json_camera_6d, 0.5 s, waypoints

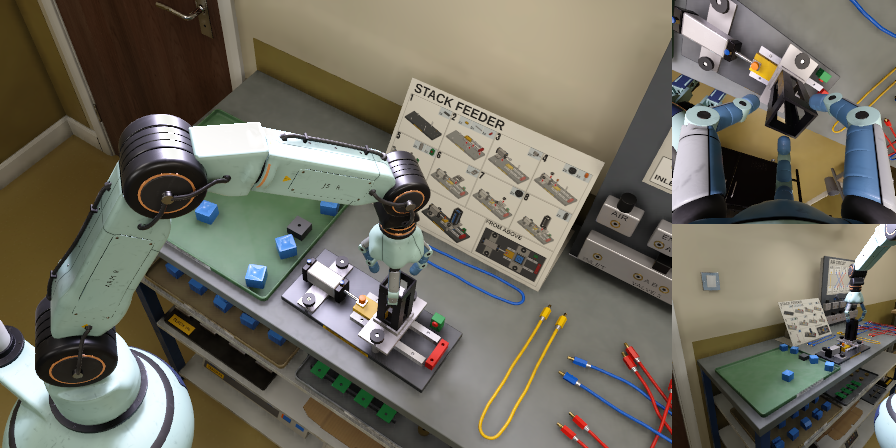R 103 95 1194, 3 61 79, 81 44 -38, 65, tips 0 -40 147, 35 20 147, -35 20 147. Base. Camera 2104, -1 -60 -80
{"arm": {"position": [0.103, 0.095, 1.194], "rotation": [0.581, -0.652, 0.487, 0.814, 0.444, -0.376], "gripper": 0.065, "thumb": [0.000, -0.040, 0.147], "index": [0.035, 0.020, 0.147], "middle": [-0.035, 0.020, 0.147]}, "base": [0.000, 0.000, 0.000]}

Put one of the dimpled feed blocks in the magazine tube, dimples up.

{"arm": {"position": [-0.007, 0.039, 1.200], "rotation": [0.019, -0.793, 0.608, 1.000, 0.003, -0.027], "gripper": 0.056, "thumb": [0.000, -0.036, 0.147], "index": [0.032, 0.019, 0.147], "middle": [-0.031, 0.018, 0.147]}, "base": [-0.001, 0.000, 0.000]}
